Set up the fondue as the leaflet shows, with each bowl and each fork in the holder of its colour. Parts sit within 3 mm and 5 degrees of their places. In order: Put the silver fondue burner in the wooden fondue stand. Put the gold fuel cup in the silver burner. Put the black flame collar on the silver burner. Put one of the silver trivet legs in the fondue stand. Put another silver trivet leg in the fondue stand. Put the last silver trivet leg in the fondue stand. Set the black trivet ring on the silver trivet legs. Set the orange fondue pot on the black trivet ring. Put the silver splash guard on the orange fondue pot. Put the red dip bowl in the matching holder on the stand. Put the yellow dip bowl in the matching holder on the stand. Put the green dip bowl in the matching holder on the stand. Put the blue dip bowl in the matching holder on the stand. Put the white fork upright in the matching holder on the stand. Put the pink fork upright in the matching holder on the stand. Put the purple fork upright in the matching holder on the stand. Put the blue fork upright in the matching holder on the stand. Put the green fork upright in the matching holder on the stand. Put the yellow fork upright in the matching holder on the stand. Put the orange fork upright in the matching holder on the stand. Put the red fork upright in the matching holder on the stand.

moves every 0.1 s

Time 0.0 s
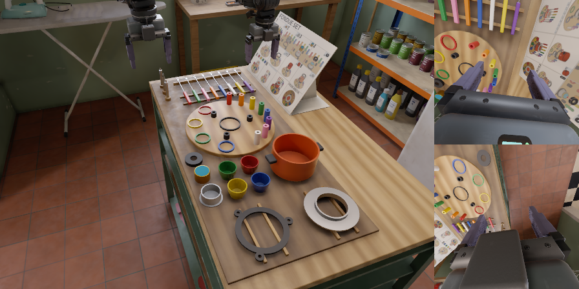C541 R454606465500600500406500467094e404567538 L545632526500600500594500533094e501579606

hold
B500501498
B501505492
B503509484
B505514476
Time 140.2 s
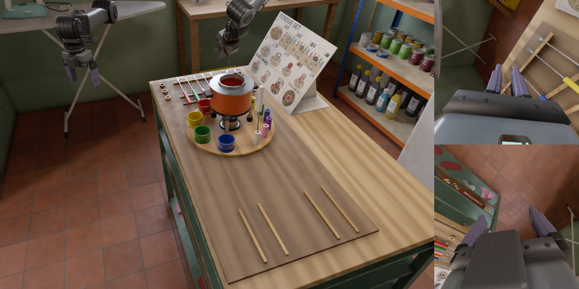C541 R375655521500600500405500530094e378616611 L505651577471574561559564451023e571562578

L481511483508479480500e483513478
L482512482508479480500e482509477
L481512483508479480500e480507475
L480511483509479480500e478506475
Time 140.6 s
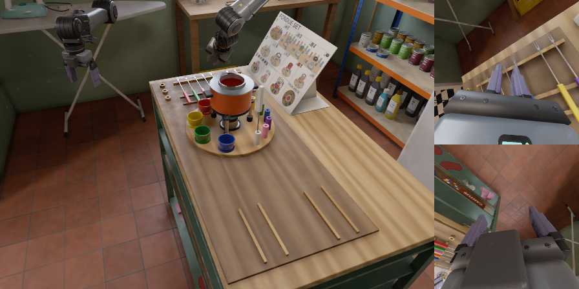C541 R375655521500600500405500530094e378616611 L497656569474574562587545482023e562567567

L481511482509478480500e477503475
L482511482508479480500e476500475
L482511483508480481500e475499476
L484510486507482483500e478502482
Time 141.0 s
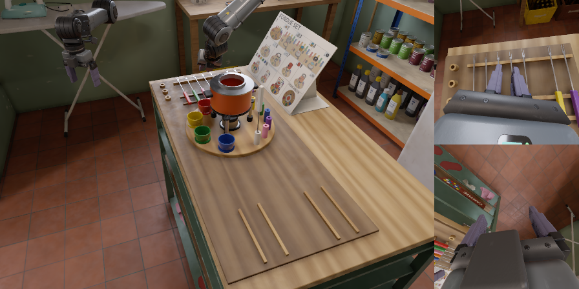C541 R375655521500600500405500530094e378616611 L488660561476573564597517516023e551568556

L487508488505485486500
L491508492504490491500
L495509496502494495500
L497509498501497497500
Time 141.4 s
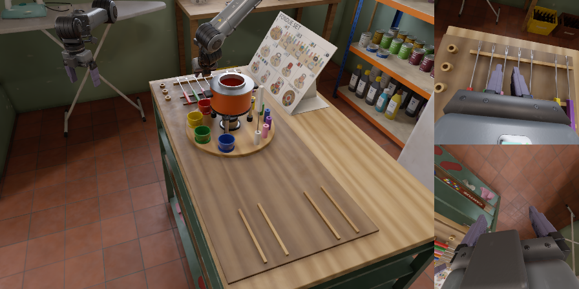C541 R375655521500600500405500530094e378615611 L484664557477573565594501533023e545570552

L499509499
L500506500
hold
hold
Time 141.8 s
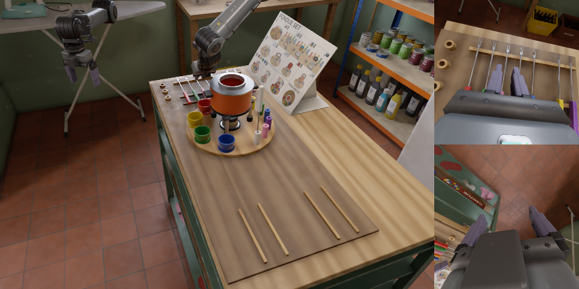C541 R375655521500600500405500530094e378615611 L484667557477573565594499534023e544572552

hold
L499510500
L499520500
L499523501
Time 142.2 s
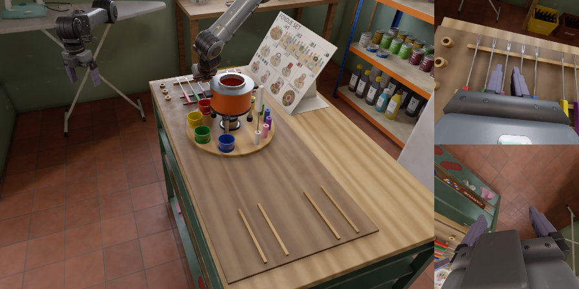C541 R375655521500600500405500530094e379615611 L484671557477573565594500534023e542574551

L500520500
L500512500
hold
hold
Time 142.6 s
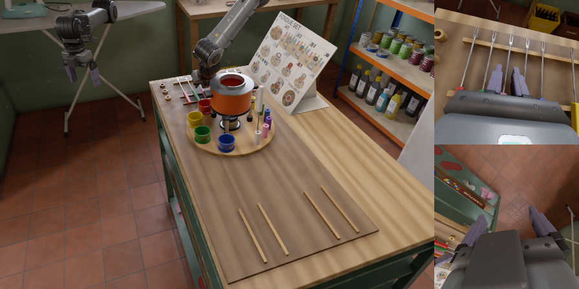C541 R375655521500600500405500530094e378615611 L484677557477573565594500534023e539577551

L500500500500500500478
L500500500
hold
hold
hold
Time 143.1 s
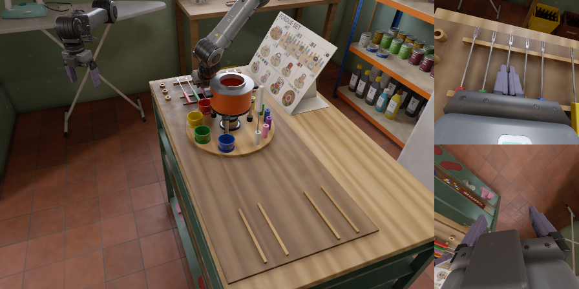C541 R375655521500600500405500530094e378615611 L484677557477573565594500534003e539577551

hold
hold
hold
L500491499
L501482499499500500500
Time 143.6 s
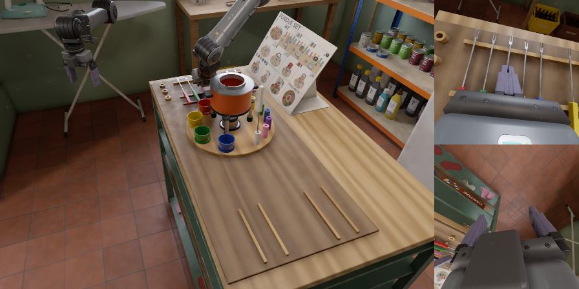C541 R375655521500600500405500530094e379615611 L483674557477573565594500534003e540576551

L508483499497501501500
L517488498496503501500
L529489494492505502500
L539487488487508504500
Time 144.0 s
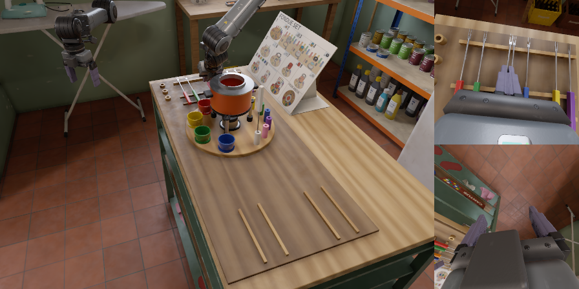C541 R375655521500600500405500530094e379615611 L493668555479579558596505528003e548570555

L550485481482511505500e539468524
L555482475478512505500
L555480470477513505500
L553479466476514506500
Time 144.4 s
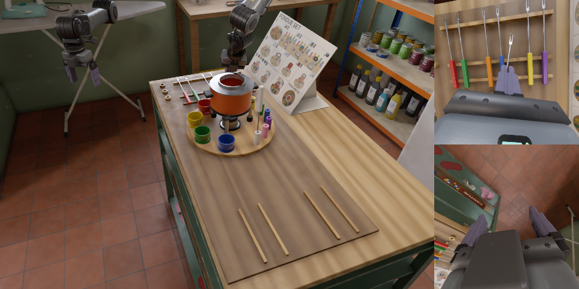C541 R375655521500600500405500530094e379616610 L517660543480592533598519505003e565557567

L549479461475515506500
L546478456474515506500
L540477451474515507500
L535475447474515507500
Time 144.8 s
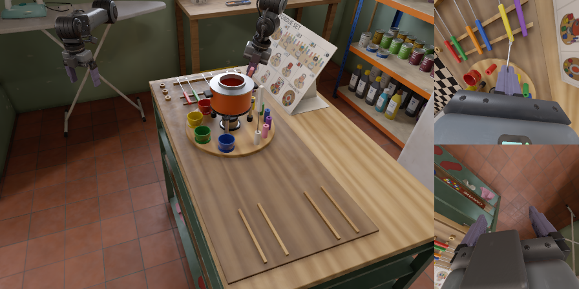C541 R375655521500600500405500530094e379616611 L536650523474597501593525474003e575547583

L529475443474515506500
L524476440474514506500
L518478437475514507500
L513480436475514506500
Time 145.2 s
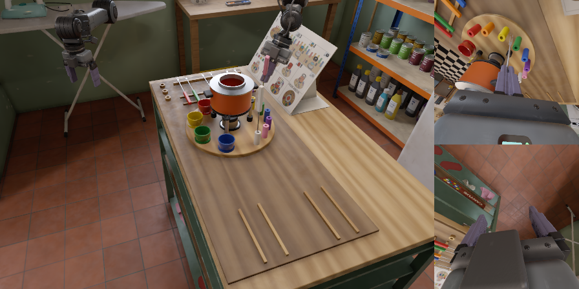C541 R375655521500600500405500530094e378616611 L546639496462588472582518446003e577545585

L508485436476513506500
L503490439478512506500
L499494447481510505500
L496496456485508503500e484512474
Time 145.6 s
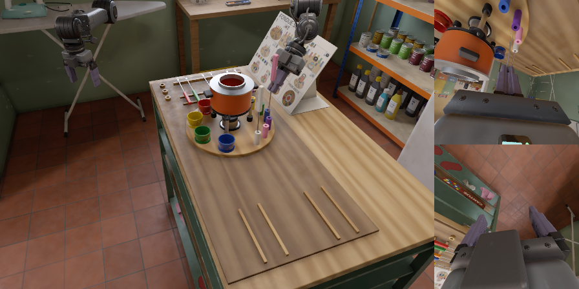C541 R375655521500600500405500530094e378616611 L547635472449573454570504429003e571551576

L495501470490505502500e487509479
L494504482495503502500
L497507493
L498508498
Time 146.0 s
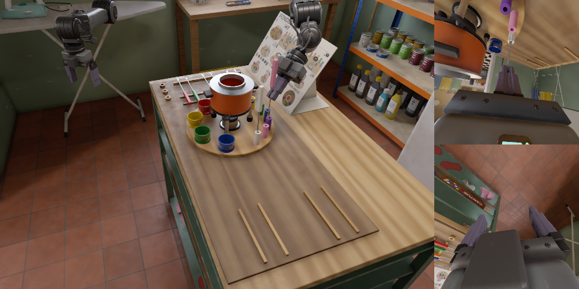C541 R375655521500600500405500530094e378616611 L546636465446569452567501426003e567554569

L500507500500500500500
L499505500
hold
hold
hold
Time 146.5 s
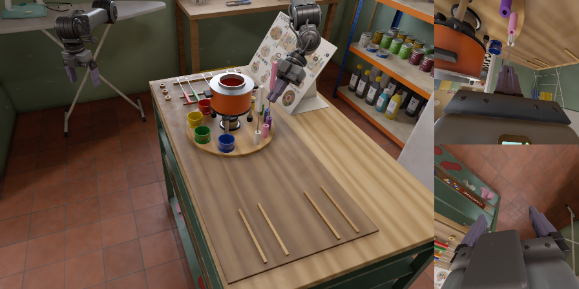C541 R375655521500600500405500530094e378616611 L546638465446569452567501426003e566555568

L499503499
L497505498
L497506499
L499506500
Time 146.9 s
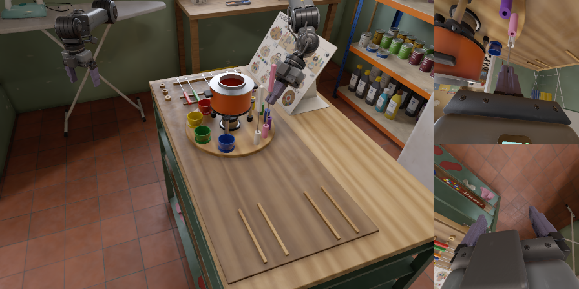C541 R375655521500600500405500530094e378616611 L545640464446569452567501426003e565556567

L500504500
hold
hold
hold
L501507500499500500500
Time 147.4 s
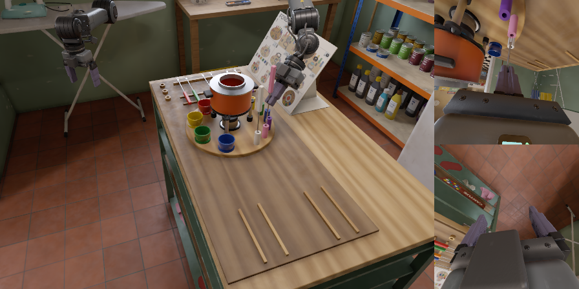C541 R375655521500600500405500530094e378616611 L545641464446569452567501426003e565557567

L501515501
L500519502499500500500
L500519501499500500500
L501515501
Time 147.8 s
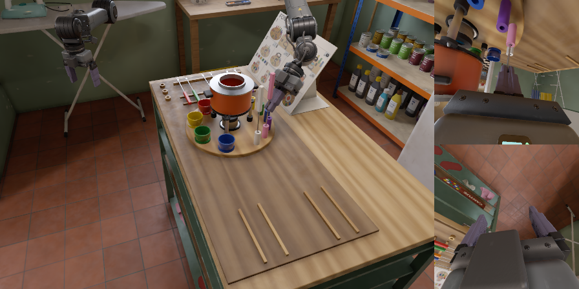C541 R375655521500600500405500530094e378616611 L545649465446568451567500426003e563561566

L501511501
L503508501
L502506502
L502504502500500500500
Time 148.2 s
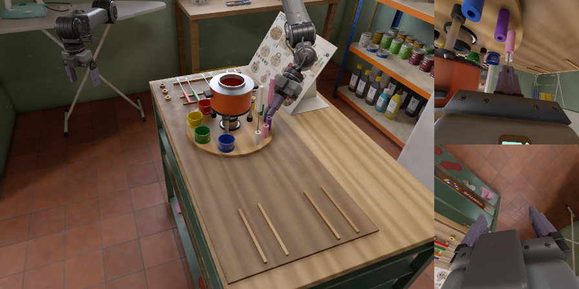C541 R375655521500600500405500530094e378616611 L546652465445567450567499426003e562564565

hold
L501501501
L501501501501500499515
hold
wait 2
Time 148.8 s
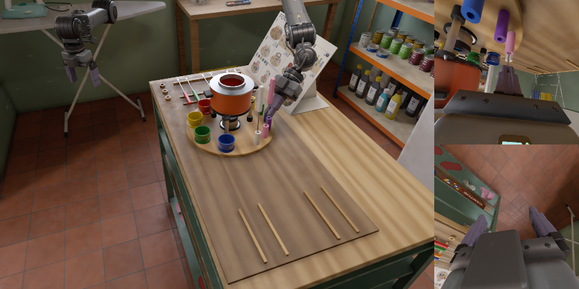C541 R375655521500600500405500530094e378616611 L546652465445567450567500426003e562564565

hold
hold
hold
hold
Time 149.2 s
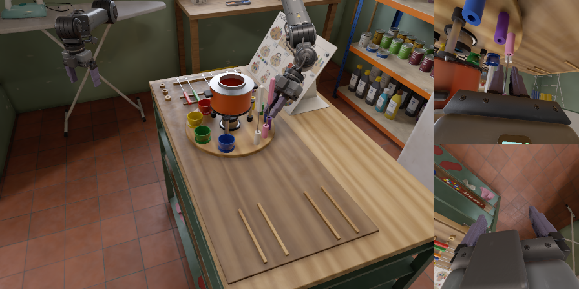C541 R375655521500600500405500530094e378616610 L546653465446568451567500426018e562564565

hold
L506492505
L512484511
L516479513
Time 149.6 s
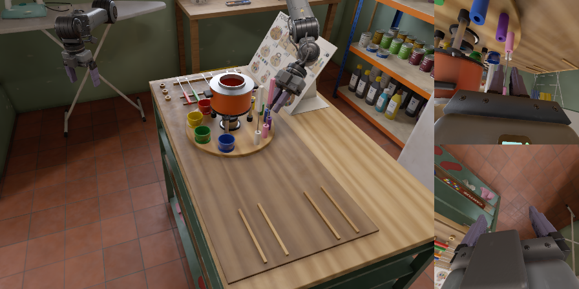C541 R375655521500600500405500530094e378616611 L549648468446568451567499426018e565561568

L514476513500500500505
L508468508
L503461504
L501459504501499500500
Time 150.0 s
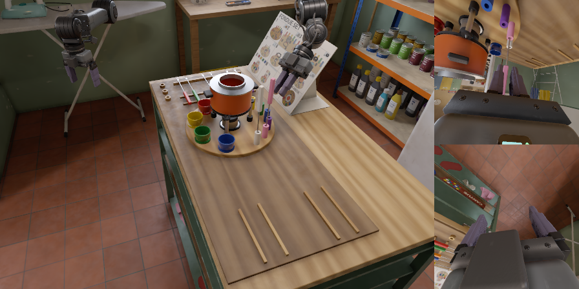C541 R375655521500600500405500530094e378616611 L553633472446568450567499426021e571553575

L499462507503498500500
L497472513507497499500
L495484519510495498500
L494499530514492497500
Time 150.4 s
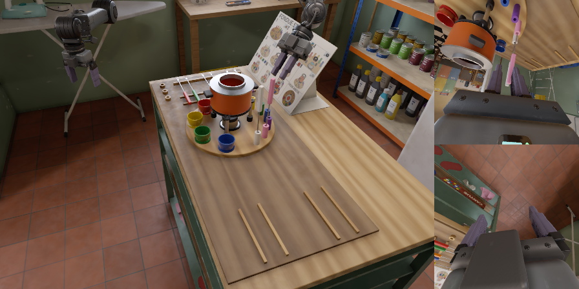C541 R375655521500600500405500530094e378616610 L551623479451575455572506431023e575546582

L492511540518490496500
L490520548522488495500
L489525553525487494500
L488527556526486493500
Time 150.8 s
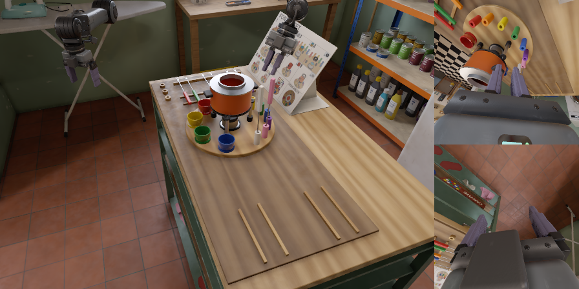C541 R375655521500600500405500530094e378616610 L547632500465590475585520451023e578543588

L488527557527485493500
L488526557527485494500
L488526557526486494500
L487526558526486494500
